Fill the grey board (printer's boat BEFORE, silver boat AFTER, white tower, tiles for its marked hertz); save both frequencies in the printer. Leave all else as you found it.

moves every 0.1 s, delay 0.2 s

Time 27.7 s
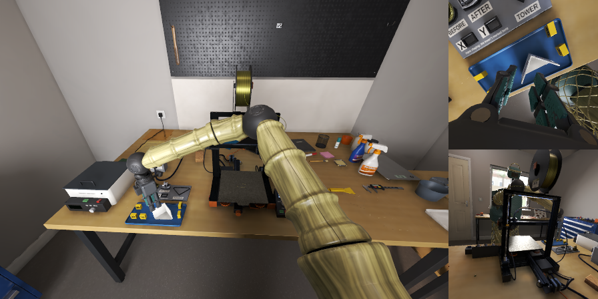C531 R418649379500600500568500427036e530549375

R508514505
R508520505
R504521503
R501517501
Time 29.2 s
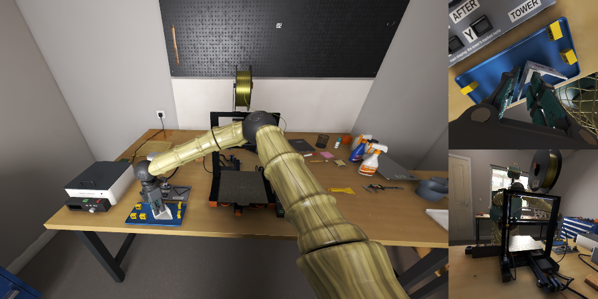C531 R421660381500600500568500426024e531554377

hold
R500500500500500500500
hold
hold
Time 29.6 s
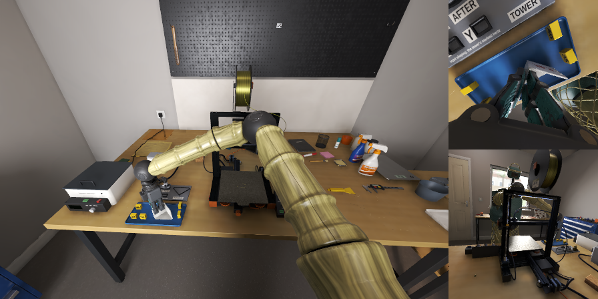C531 R421660381500600500567500426001e531554377

hold
R500494499
R500484499
R501476501500498500500
R502475503500493500500
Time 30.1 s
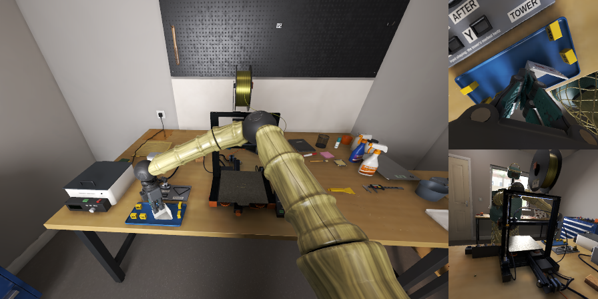C531 R421658381500600500567500426001e532552376

R504481506500487500500
R505490509500480500500
R507497511500474499500e509508503
R508500513500470499500e511511504
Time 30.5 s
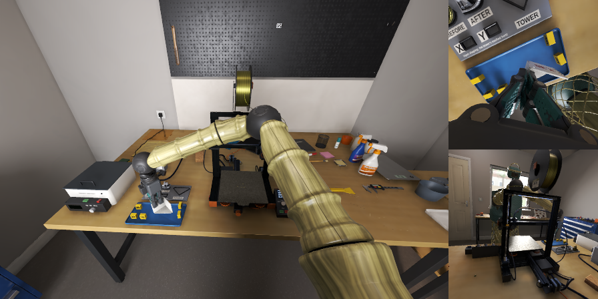C531 R422649383500600501577501436001e535549376

R509500515500469500500
R509499515500468500500
R509499514500468500500
R508499514500468500500
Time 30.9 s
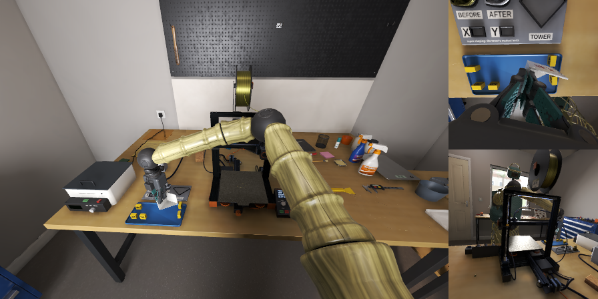C531 R426649388500600500597500475001e540554378

R508499514500468500500
R509499514500467499500
R509499514501467499500
R509500515501468500500
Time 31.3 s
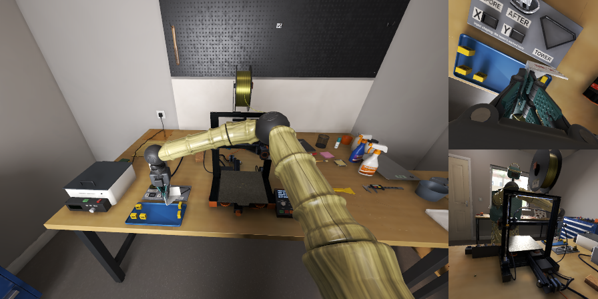C531 R430649394500600500597500523001e544556378

R509499515500468500500e511510502
R509499514500467500500
R509499514500467500500
R509499514500468500500
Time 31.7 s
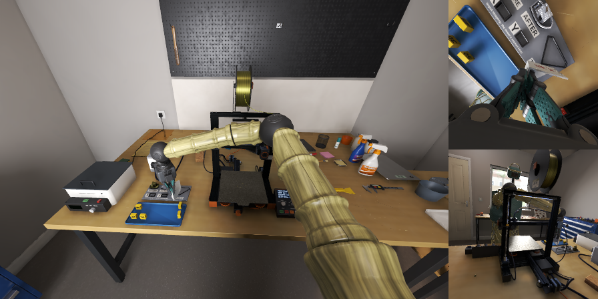C531 R434648401500600501575500566001e548559379

R508499514500468499500
R508499514500468499500
R508499514500468500500
R509499515500467500500
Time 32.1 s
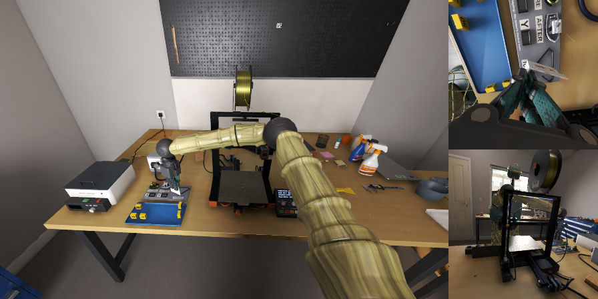C531 R437648406500600500542500591001e551561379

R510499515500467500500
R509499514500468500500
R508499514501468500500
R508499514501467499500
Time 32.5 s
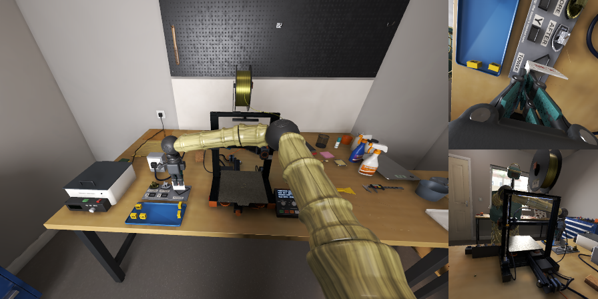C531 R442648413500600500489500599001e554563380

R508499513500470499500e504508501
R507499511500474500500
R505502509500481500500
R503504505500489500500
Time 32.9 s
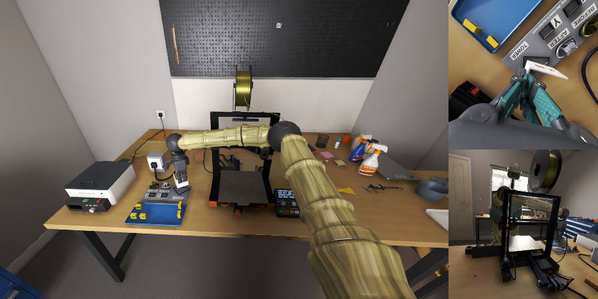C531 R445647419500600500446500584001e557566380

R501507501500495500500
R500507500500498500500
R500505500
hold
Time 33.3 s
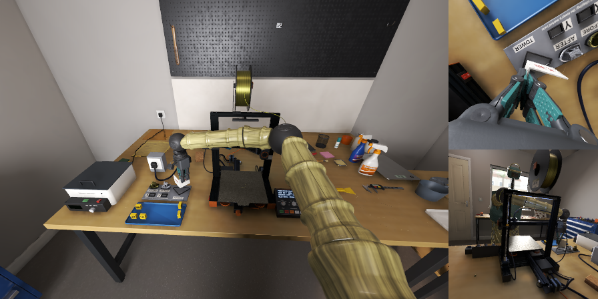C531 R447649421500600500434500575001e557568380

hold
hold
R496505496
R493510493
R494515493
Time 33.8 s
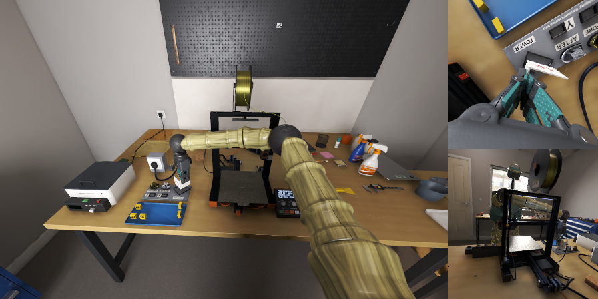C531 R446650421500600500434500575001e557568380

R497514496501500500500
R499512498
R499508500
R499506500
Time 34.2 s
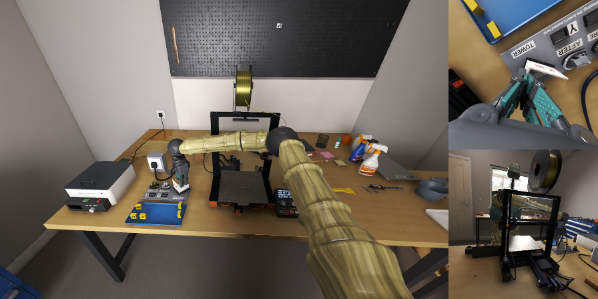C531 R444656419500600501434499575001e555571380

R500505500
hold
hold
R500501500500500499518
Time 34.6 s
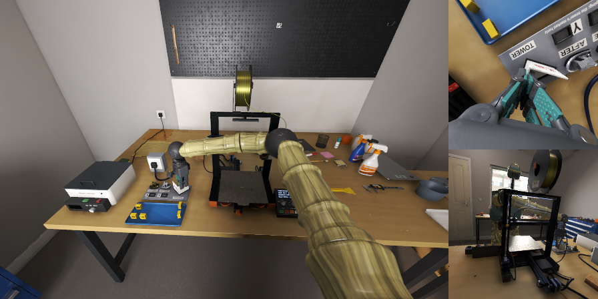C531 R444659419500600501434499575001e554572380

hold
hold
hold
R500497499
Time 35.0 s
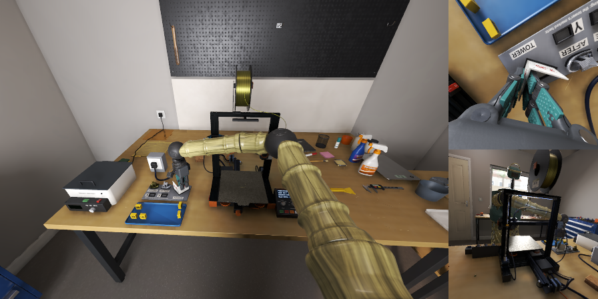C531 R444659419501600501434500575024e554572380

R500489499
R500481499
R500474495499502502500
R501472489499505504500
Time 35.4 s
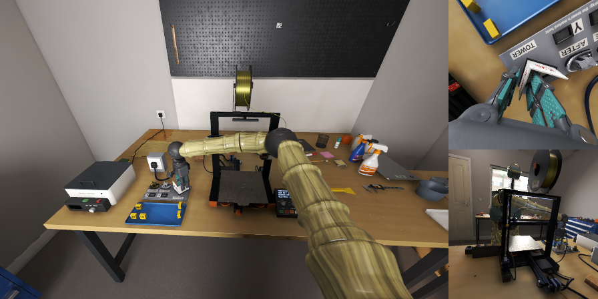C531 R444656419501600501434500575024e555570380

R505480478497511506500
R507492466495516509500
R509499456494520513500e544508496
R510500449494524515500e550512494
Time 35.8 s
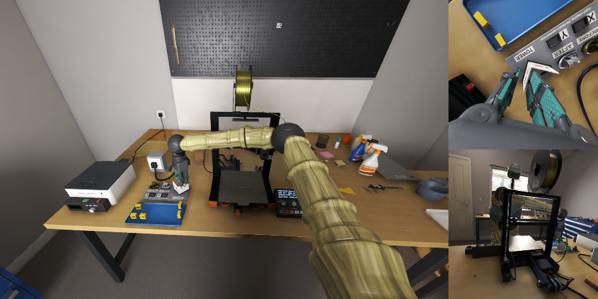C531 R446647412494600499443498582024e564566379

R511500446493525515500
R510500449493523515500
R508502458494519512500
R506504469495514509500
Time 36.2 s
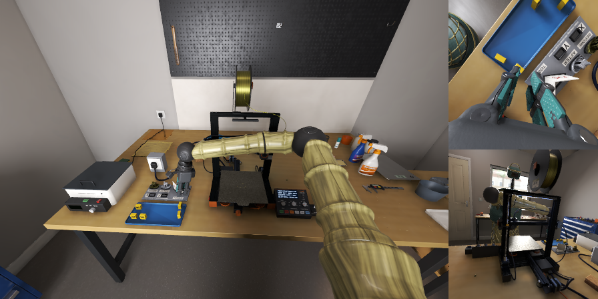C531 R449647391472596497474496597024e584570376

R503509483496508505500
R501513493498503502500
R499512499
R500508500
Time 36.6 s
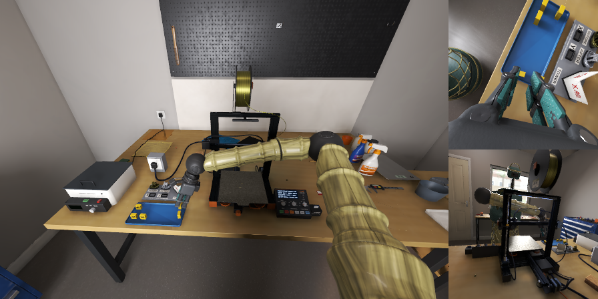C531 R451650380461592498492499600024e591573374

hold
hold
hold
R494505498500500500515
